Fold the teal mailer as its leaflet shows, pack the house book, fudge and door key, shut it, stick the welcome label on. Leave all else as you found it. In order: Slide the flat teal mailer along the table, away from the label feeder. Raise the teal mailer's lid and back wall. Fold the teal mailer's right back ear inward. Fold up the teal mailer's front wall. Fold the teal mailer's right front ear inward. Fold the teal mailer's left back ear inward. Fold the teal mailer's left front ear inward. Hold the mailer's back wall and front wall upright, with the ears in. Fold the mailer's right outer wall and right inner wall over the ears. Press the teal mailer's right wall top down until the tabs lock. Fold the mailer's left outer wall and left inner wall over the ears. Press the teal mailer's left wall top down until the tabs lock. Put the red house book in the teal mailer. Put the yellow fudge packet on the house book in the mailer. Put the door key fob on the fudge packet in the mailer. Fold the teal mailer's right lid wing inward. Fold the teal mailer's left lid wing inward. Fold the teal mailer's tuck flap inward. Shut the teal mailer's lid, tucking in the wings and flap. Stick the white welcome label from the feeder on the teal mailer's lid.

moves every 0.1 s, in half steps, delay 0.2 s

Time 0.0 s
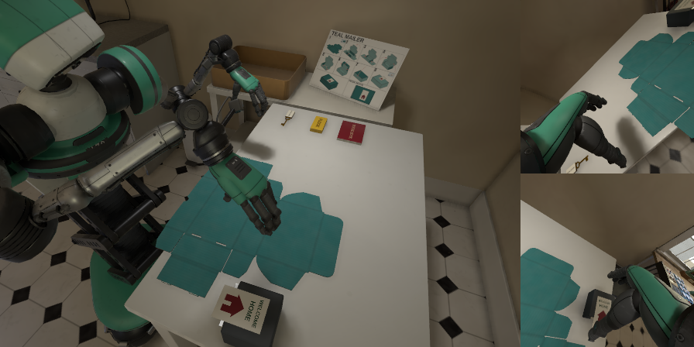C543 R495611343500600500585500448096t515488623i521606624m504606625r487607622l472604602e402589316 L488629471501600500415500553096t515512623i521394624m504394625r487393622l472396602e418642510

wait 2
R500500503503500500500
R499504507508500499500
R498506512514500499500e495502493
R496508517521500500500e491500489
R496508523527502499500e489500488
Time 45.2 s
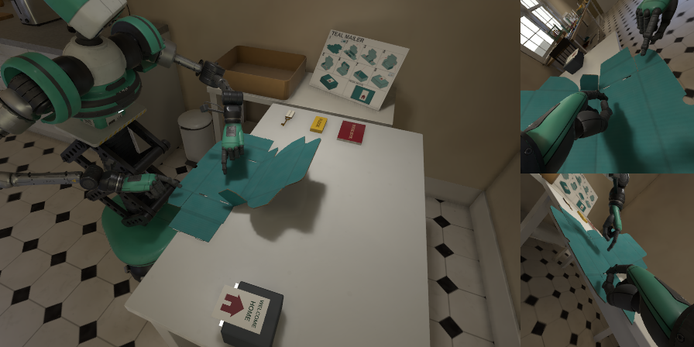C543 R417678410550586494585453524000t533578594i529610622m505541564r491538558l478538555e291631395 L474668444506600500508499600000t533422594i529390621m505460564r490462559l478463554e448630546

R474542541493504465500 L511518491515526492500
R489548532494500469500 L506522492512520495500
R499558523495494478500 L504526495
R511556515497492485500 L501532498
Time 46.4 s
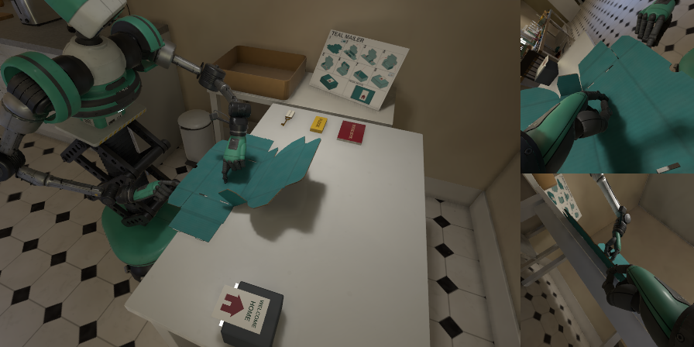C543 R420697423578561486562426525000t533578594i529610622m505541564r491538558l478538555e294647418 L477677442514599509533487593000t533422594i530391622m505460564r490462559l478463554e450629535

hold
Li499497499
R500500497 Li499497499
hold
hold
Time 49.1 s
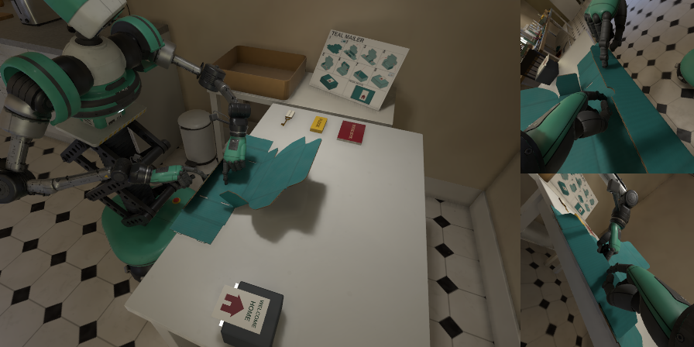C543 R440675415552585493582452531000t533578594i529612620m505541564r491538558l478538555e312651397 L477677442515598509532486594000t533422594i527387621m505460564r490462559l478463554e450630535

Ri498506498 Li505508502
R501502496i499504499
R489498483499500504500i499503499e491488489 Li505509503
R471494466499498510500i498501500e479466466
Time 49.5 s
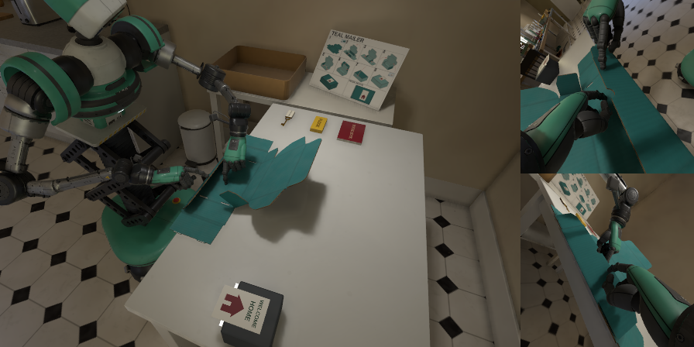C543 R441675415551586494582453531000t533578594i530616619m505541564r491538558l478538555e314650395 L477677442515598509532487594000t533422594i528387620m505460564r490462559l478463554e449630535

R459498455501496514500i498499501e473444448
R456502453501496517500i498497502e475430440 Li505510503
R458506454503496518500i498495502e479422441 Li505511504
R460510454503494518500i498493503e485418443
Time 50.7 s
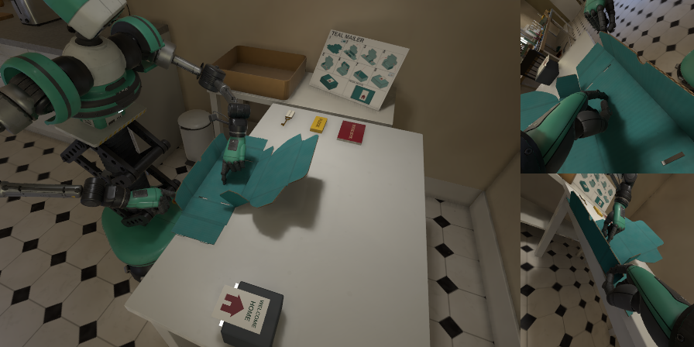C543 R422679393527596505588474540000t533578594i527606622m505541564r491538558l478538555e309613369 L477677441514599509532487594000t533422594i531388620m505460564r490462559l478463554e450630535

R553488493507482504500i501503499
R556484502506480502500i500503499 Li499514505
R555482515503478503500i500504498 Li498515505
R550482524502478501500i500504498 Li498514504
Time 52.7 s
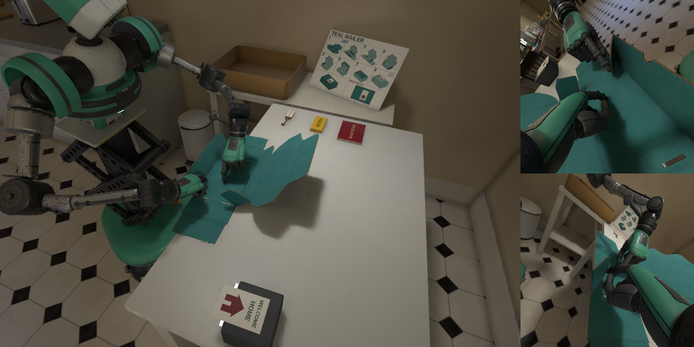C543 R446675408516597521557474578000t533578594i529612621m505541564r491538558l478538555e345639374 L476677441514599509533487594000t533422594i529390622m505460564r490462559l478463554e450630535

R494480458500522500500i500499500
R498490480500510500500
hold
hold
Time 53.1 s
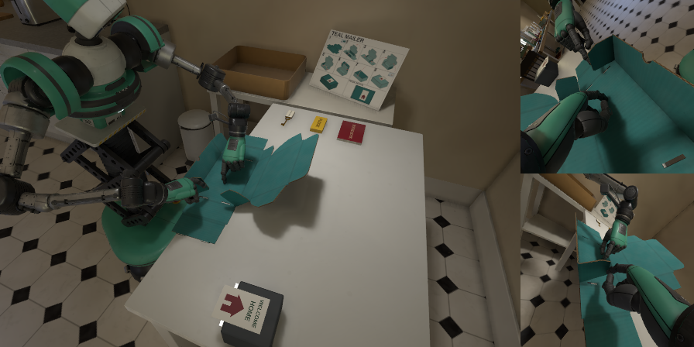C543 R444670398519597518571474565000t533578594i529610621m505541564r491538558l478538555e337633370 L476677441514599509533487593000t533422594i528391621m505460564r490462559l478463554e449630535

R503502500
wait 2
R502502501 Li498511504
hold
R503502500 Li499511504
R503502500
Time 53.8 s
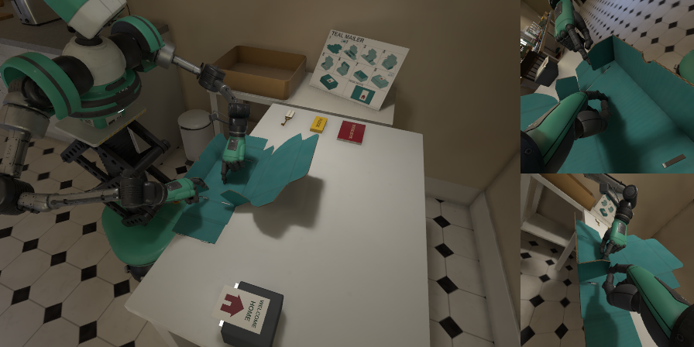C543 R444670398520597517572474565000t533578594i529610621m505541564r491538558l478538555e337633370 L476677441514599509533487593000t533422594i528390622m505460564r490462559l478463554e449630535

R503502500
R508492494499498502500 L503516505i498510503
R522458474492488504500 L498504499i498510503
R535432459485478506500 L497492495
R537432463481472507500 L498486493
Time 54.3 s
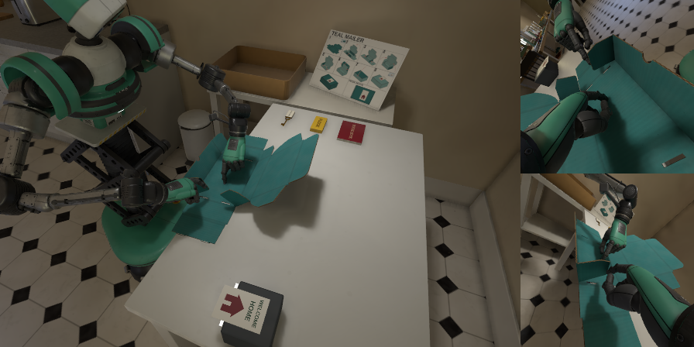C543 R445669397519597517571475566000t533578594i529610621m505541564r491538558l478538555e337633370 L476677441514599509533487593000t533422594i529391622m505460564r490462559l478463554e450630535

R534452484479472509500 L502484507504496498500i500505501
R536470520477472509500 L509482542497490503500i501495498
R541486548475476508500 L516484571492486506500i501492497e498496574
R541496560478480508500 L519490571492486506500i501492497
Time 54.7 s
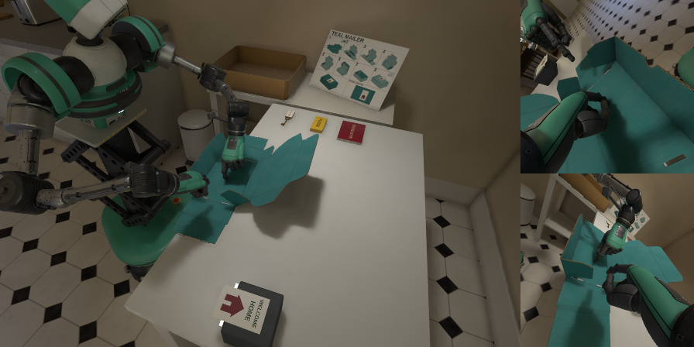C543 R452657391512599507558488581000t533578594i529610621m505541564r491538558l478538555e352630369 L476674442515598512531484594000t533422594i527400625m505460564r490462559l478463554e450628534

R538502558482486506500 L516494555494488508500i501495498
R534504552485488506500 L514494543495490506500
R533508554485488506500 L515494547495490506500
R534514560485486506500 L523496563494486508500
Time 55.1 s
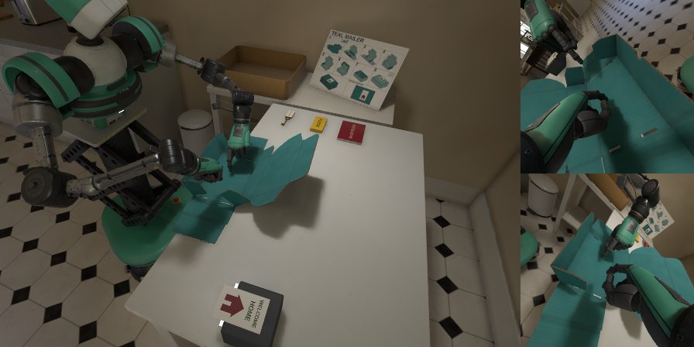C543 R460656402507600493547503588000t533578594i529610621m505541564r491538558l478538555e367629372 L480672455509599508523490597000t533422594i529391621m505460564r490462559l478463554e449628547

R533526564485486506500 L531498578489482509500
R526548559489492504500 L536502585488480511500
R518562547494498500500 L540504589487480512500
R508566531497500500500 L549510594484480516500
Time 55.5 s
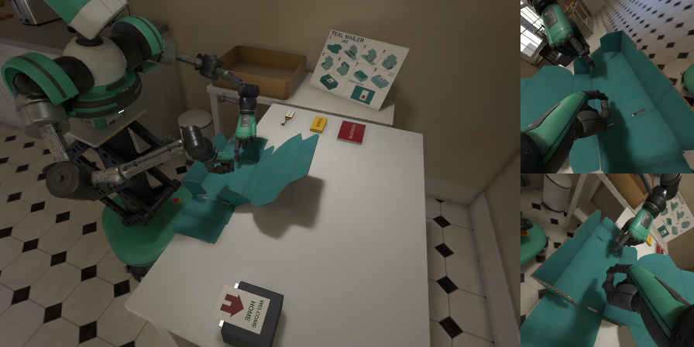C543 R467660414503598483537515592000t533578594i529610621m505541564r491538558l478538555e379628379 L484671468503600503513497599000t533422594i529390621m505460564r490462559l478463554e446628558

R503558518497500500500 L557514597480478517500e473490551
R501546508 L562516597480478517500e479492537
R500536503 L562516588480478517500e486498522
R501532498 L551518567482478519500
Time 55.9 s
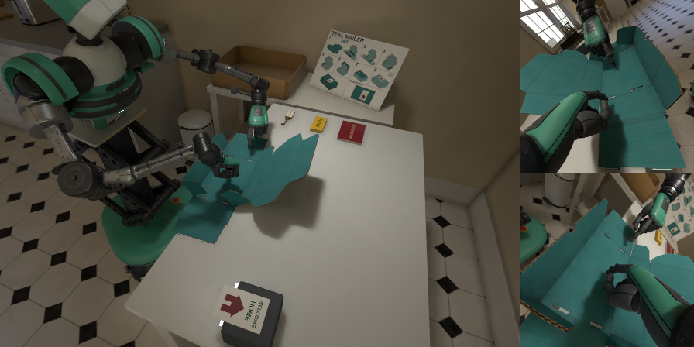C543 R469673419503598480537517591000t533578594i529610621m505541564r491538558l478538555e382632384 L495673486493599490497509600000t533422594i529390621m505460564r490462559l478463554e440626570

R501528498 L542518540482478519500
R497528497 L535522511484482516500
Ri498499501 L535530490487484512500
R498526499 L539538475490486512500
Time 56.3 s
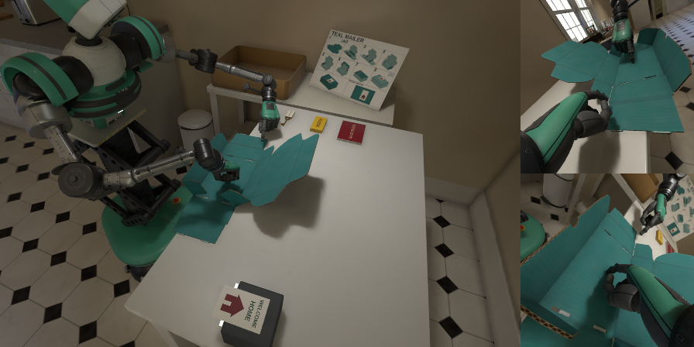C543 R469676420504598483538514592000t533578594i530610621m505541564r491538558l478538555e381634384 L504676498483596476480521596000t533422594i529390621m505460564r490462559l478463554e438627573

Ri499499501 L540536474491488511500
L525524482
L511508493
hold
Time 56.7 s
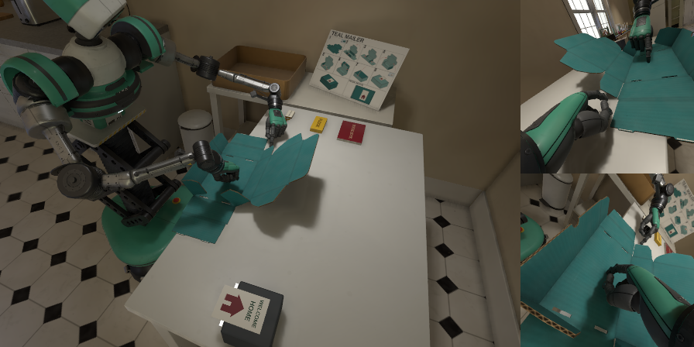C543 R469676420505599485537512592000t533578594i529610621m505541564r491538558l478538555e381634384 L511683494479592467470526592000t533422594i529390621m505460564r490462559l478463554e441631563

hold
R500524500
hold
Ri499500500 L506504500
hold
L506504500
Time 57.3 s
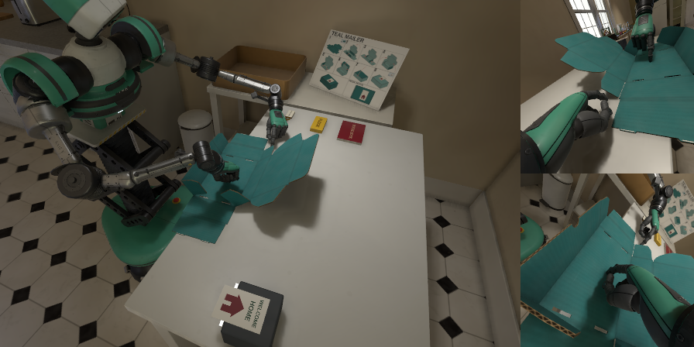C543 R469676420505599485537512592000t533578594i529609622m505541564r491538558l478538555e381634384 L511683494479592467470526592000t533422594i529390621m505460564r490462559l478463554e442632562

hold
hold
Ri498501500 L494502476
L485502456501502498500
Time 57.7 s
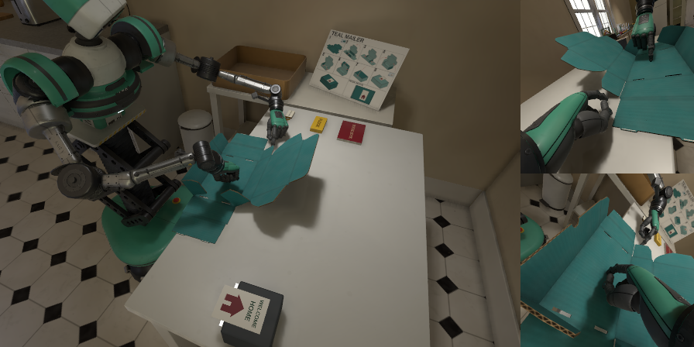C543 R469676420505599485537512592000t533578594i529609621m505541564r491538558l478538555e381635384 L512684494479592467470526592000t533422594i529390621m505460564r490462559l478463554e442632561

L484494460503510490500
L487484478504520480500
L483480496505518478500i501500500
L472480505504512480500
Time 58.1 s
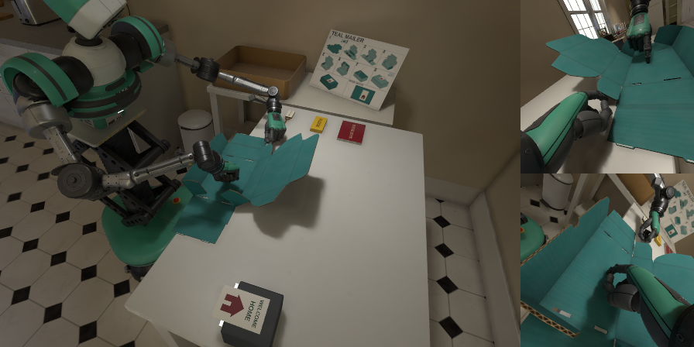C543 R469676420505599485537512592000t533578594i529609621m505541564r491538558l478538555e381634384 L509683487482593469475526593000t533422594i528391621m505460564r490462559l478463554e442633561

L462478505504504483500i501500500e473484561
L456474497503498484500
L456474484503496487500
L461474472502496488500i500499500
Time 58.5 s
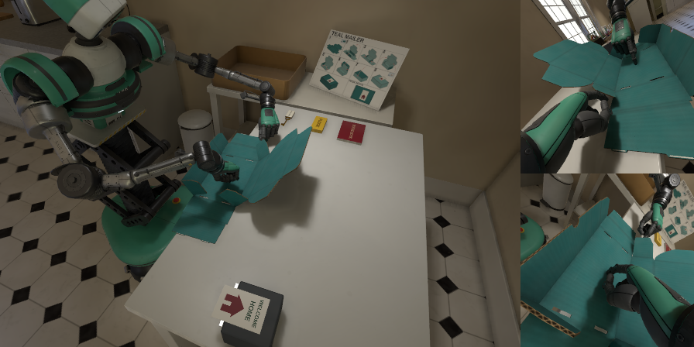C543 R469676420505599485537512592000t533578594i529610621m505541564r491538558l478538555e381634384 L503678488494596473485526596000t533422594i529391621m505460564r490462559l478463554e439631569

L467478462502488491500
L469484456502480491500i501498500
L470494451502474494500
L473500448500474497500
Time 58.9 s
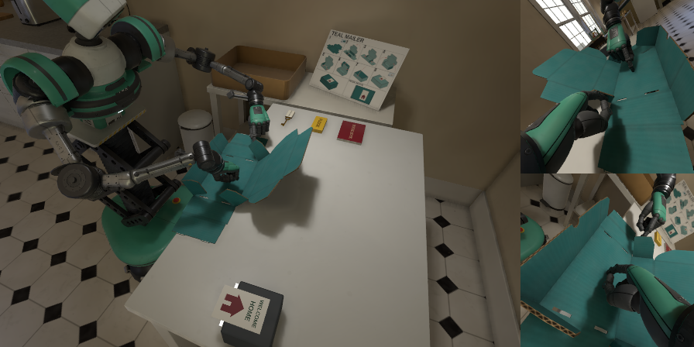C543 R469676420505599485537512592000t533578594i529610621m505541564r491538558l478538555e381634384 L495672482503597475481525595000t533422594i528391622m505460564r490462559l478463554e435627577

L481508448500474500500i500498499
L488516446500474500500i500497499
Ri499502500 L494522448501472498500
L497524453501472496500
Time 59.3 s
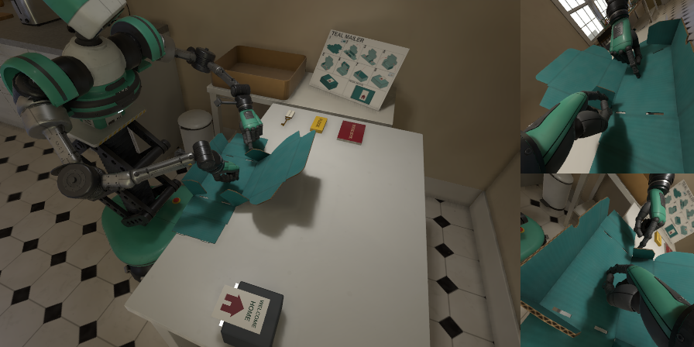C543 R469676420505599485537512592000t533578594i529610621m505541564r491538558l478538555e381634384 L489672471510597476465525590000t533422594i529390622m505460564r490462559l478463554e435627577

L504526461501474496500i501497499
Ri499503499 L509528468501478496500
L511524478503484497500
L508514491i500501499
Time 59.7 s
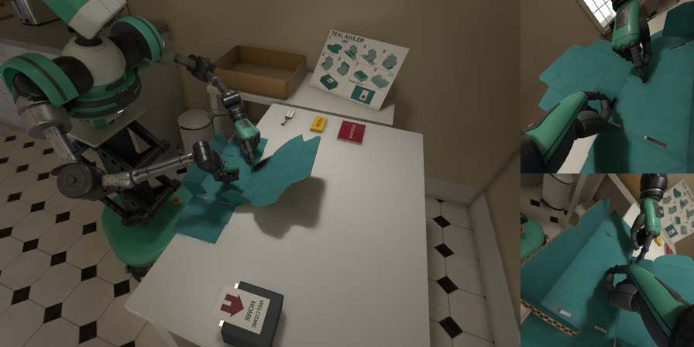C543 R469676419505599485537512592000t533578594i529610622m505541564r491538558l478538555e381634384 L488677462516597479451526583000t533422594i529387621m505460564r490462559l478463554e435635570

L501490517500510503500
L500466544498528506500
Ri499503498 L507452560498538506500i499503500
L513454566498538506500i499502500
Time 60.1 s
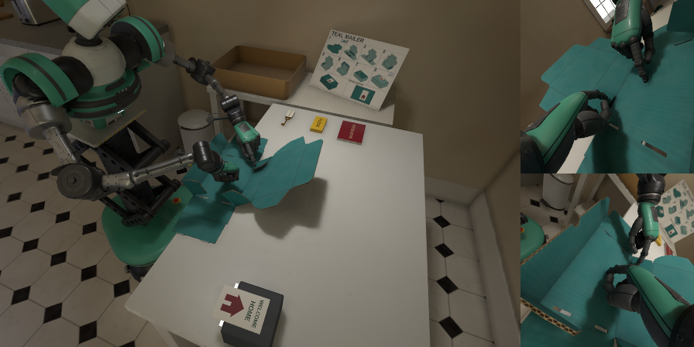C543 R469676419505599485537512592000t533578594i529610622m505541564r491538558l478538555e381634384 L489677462516597480451526583000t533422594i530387620m505460564r490462559l478463554e434637567

Ri499503498 L513464568497530503500i499502501
Ri499501499 L505480572497518500500i500501501
L482504581500504497500e464444564
Ri498500500 L462524588504492495500i500500501
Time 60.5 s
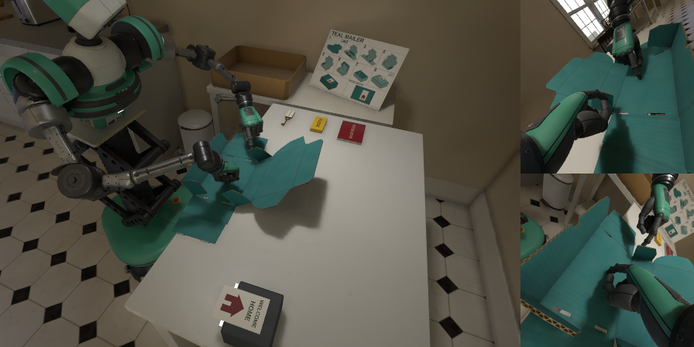C543 R469676419505599485537512592000t533578594i529611621m505541564r491538558l478538555e381634384 L490669476509597476469526592000t533422594i529390620m505460564r490462559l478463554e435625578

L447532591504486495500
L439536588504484495500
L443530575501486496500
Ri499500501 L450522563503490497500
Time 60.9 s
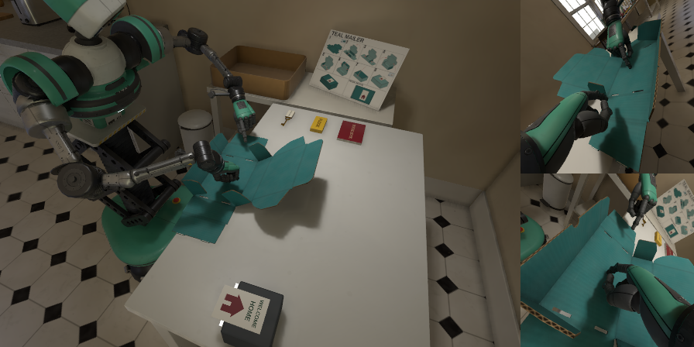C543 R469676420505599485537513592000t533578594i529610620m505541564r491538558l478538555e381634384 L481672494514596478465526590000t533422594i529390621m505460564r490462559l478463554e426611592

L457518555503492497500
L458518543503492497500
L456520531501494498500
Ri499501501 L455518522500494500500
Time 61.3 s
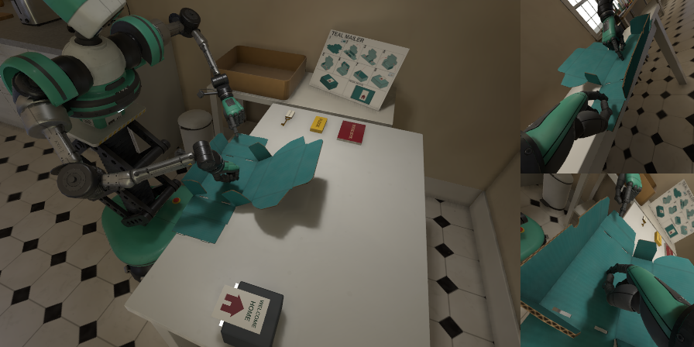C543 R469676420505599485537512592000t533578594i529610621m505541564r491538558l478538555e381634384 L471676507519596480460526588000t533422594i529390622m505460564r490462559l478463554e419594599

L453520513500494500500
L451520496e475520511
Ri499500500 L466514469500498500500
Ri498498500 L486506449
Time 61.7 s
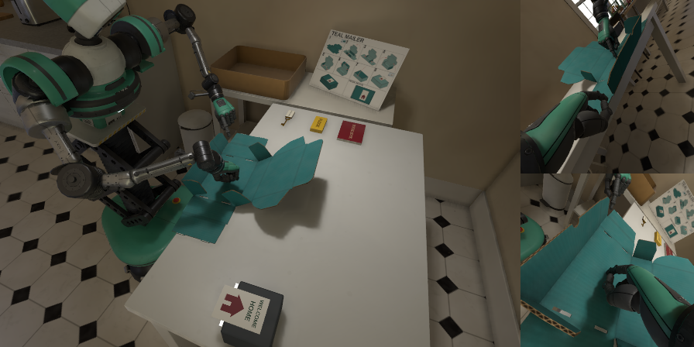C543 R469676419505599485537512592000t533578594i529610622m505541564r491538558l478538555e381634384 L460680510520596481457526586000t533422594i529390622m505460564r490462559l478463554e412591602

Ri499499500 L511500452500504503500
Ri499501499 L533498467500508506500
Ri499502499 L540496481499510507500
L536494486498512509500
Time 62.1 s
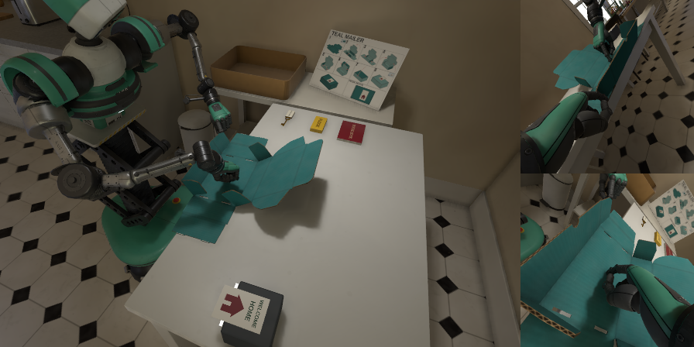C543 R469676420505599485537512592000t533578594i529609622m505541564r491538558l478538555e381635384 L458680502519596481458526587000t533422594i529390622m505460564r490462559l478463554e415596601

Ri499502499 L533494486496514507500i500499499
L534490481496514507500
L535488474496516507500
Ri499501500 L534484466498520506500
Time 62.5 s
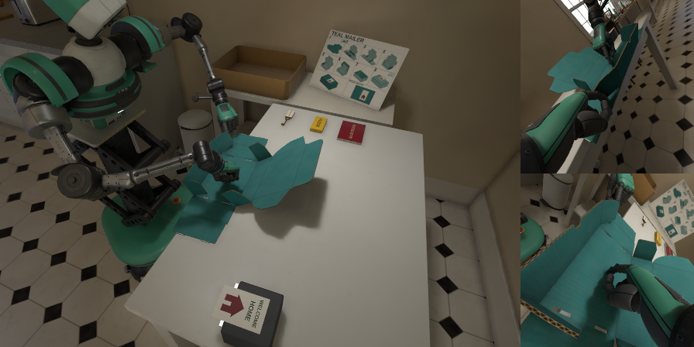C543 R469676420505599485537512592000t533578594i529610621m505541564r491538558l478538555e381634384 L465679499513597478464526590000t533422594i529391622m505460564r490462559l478463554e420599598

L529482456499524504500
L522482448499524502500
L512488445499526502500
L504494443499526502500
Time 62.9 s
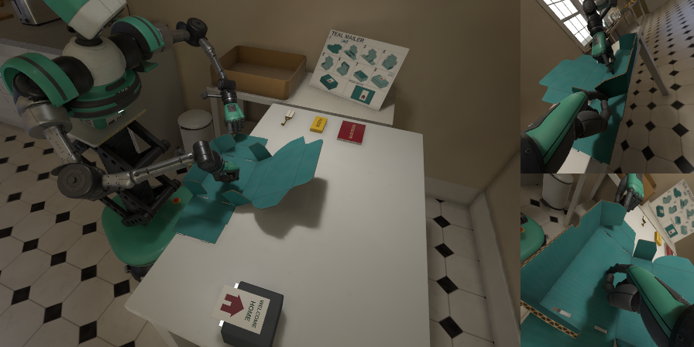C543 R469676420505599485537512592000t533578594i529610621m505541564r491538558l478538555e381634384 L471676492507597476476525594000t533422594i529391621m505460564r490462559l478463554e426602594

L495498444500528500500i500498499
Ri499501501 L488504448500528500500
L485510456500528500500
L481516463499528502500i501499500
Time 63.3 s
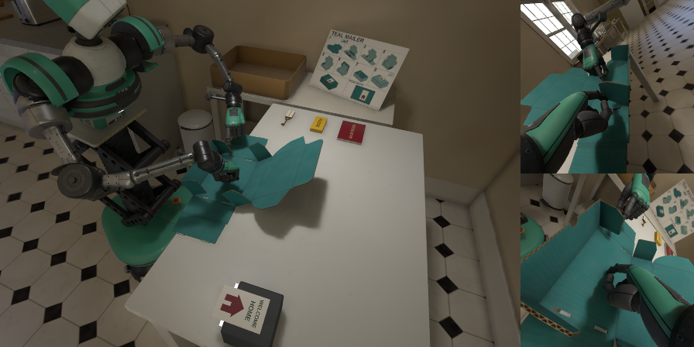C543 R469676420505599485537512592000t533578594i529610621m505541564r491538558l478538555e381634384 L471674480502597474494526596000t533422594i528391621m505460564r490462559l478463554e434608587

Ri498499500 L479520472499528502500
Ri498498500 L480520480500526500500e516514474
Ri498499500 L482520487500524500500i501499500
Ri499503499 L491512492
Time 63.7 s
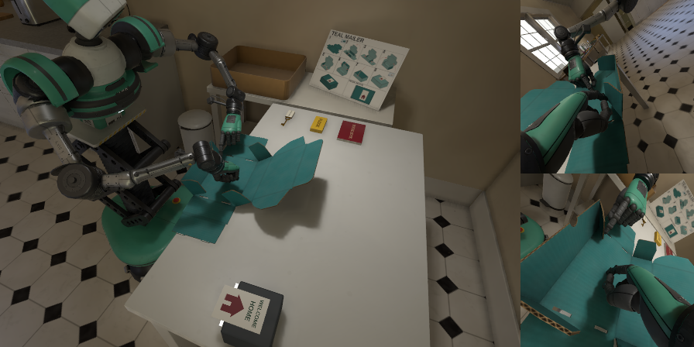C543 R469676419505599485537512592000t533578594i529610622m505541564r491538558l478538555e381634384 L467677473497597474512526596000t533422594i528390621m505460564r490462559l478463554e439613580

Ri499502499 L507500504500494500500i501499500
Ri499502499 L527482515500476500500i501500500
L535472530500464500500
L535470540502460501500
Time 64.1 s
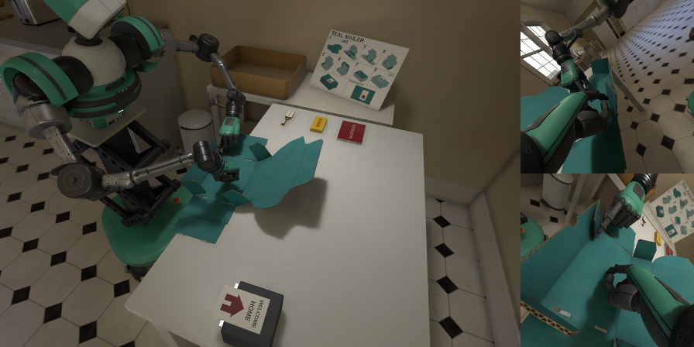C543 R469676419505599485537512592000t533578594i529610621m505541564r491538558l478538555e381634384 L466678472496597474516526595000t533422594i529389621m505460564r490462559l478463554e440614578

L533470548500462500500i500501500
L528474544500470500500
L518486528
hold
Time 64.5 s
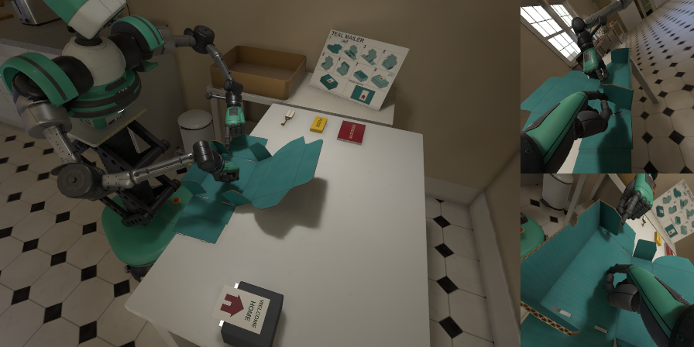C543 R469676419505599485537512592000t533578594i529610621m505541564r491538558l478538555e381634384 L472672481503597474491526596000t533422594i529390621m505460564r490462559l478463554e435608586

hold
hold
Ri498501500 L497502526506488502500
L489500556510478503500
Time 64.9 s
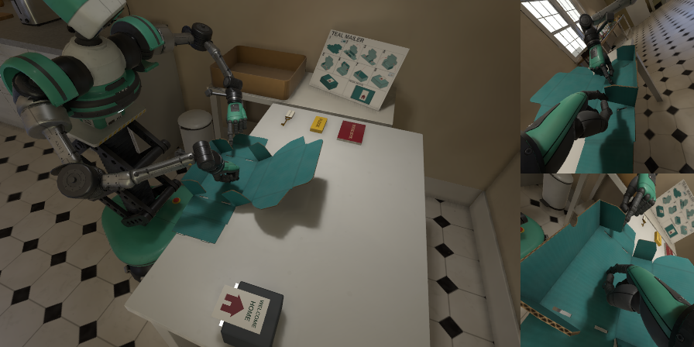C543 R469676419505599485537512592000t533578594i529610621m505541564r491538558l478538555e381634384 L473670483504597474487526596000t533422594i529390621m505460564r490462559l478463554e433606589

R500520500 L487498575513478503500
R502518501 L486502579515488504500
R503516500 L486512588514506509500
R503512500 L490520593514526512500
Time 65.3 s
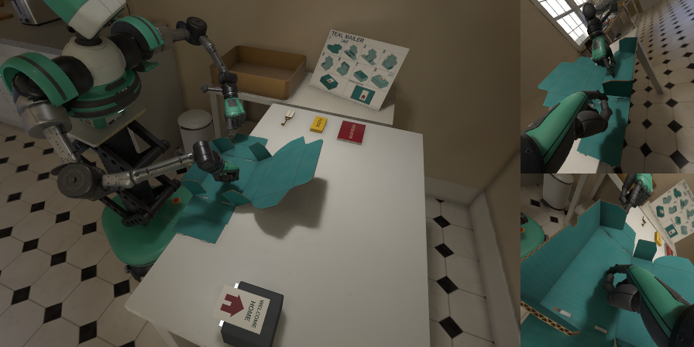C543 R469676420505599485537513592000t533578594i528610621m505541564r491538558l478538555e381634384 L471670494505598481475519595000t533422594i529390621m505460564r490462559l478463554e427601594

R503510500 L497528581511536512500
R503508500 L501536558509536511500
R503508500i499500500 L504548529506522508500
L505554509
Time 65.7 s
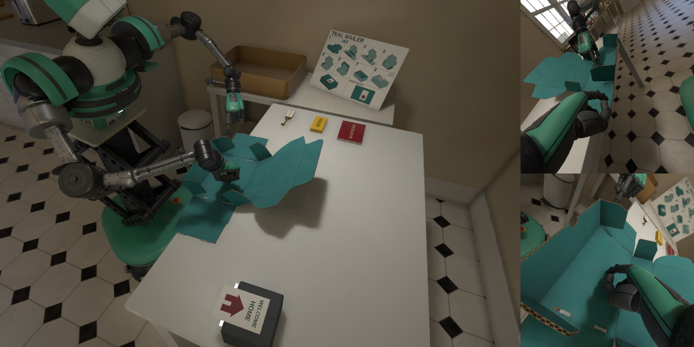C543 R469676420504599483537514592000t533578594i529611621m505541564r491538558l478538555e381634384 L468674512497599490490509599000t533422594i529390621m505460564r490462559l478463554e420597599

Ri498499500 L513544497
L518526494
R501508498494502500500 L519510493500500500500
R503508497494504500500i498498501 L518502494
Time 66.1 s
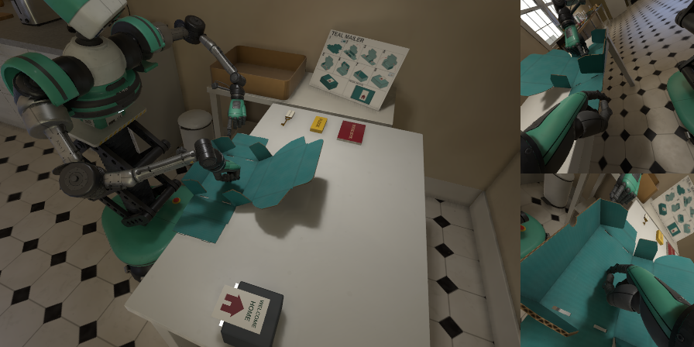C543 R469676420504598482537515592000t533578594i529611621m505541564r491538558l478538555e382634385 L470683514493600493496507600000t533422594i529390621m505460564r490462559l478463554e424600596

R504510495496506502500 L521500497
R505510494496508502500i498497501 L524500497
R508508494496508502500 L525500495i499500500
R508508494496508502500i498496502 L524500494
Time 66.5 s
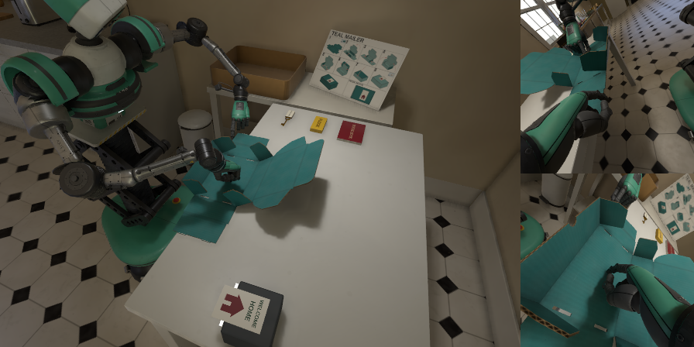C543 R470676419503598482539515591000t533578594i529612620m505541564r491538558l478538555e382634385 L474684513493600493496507600000t533422594i530390621m505460564r490462559l478463554e426602594

L521500497
R501508496496504502500i498495502 L513498497
Ri499494502 L502482501
L495462503
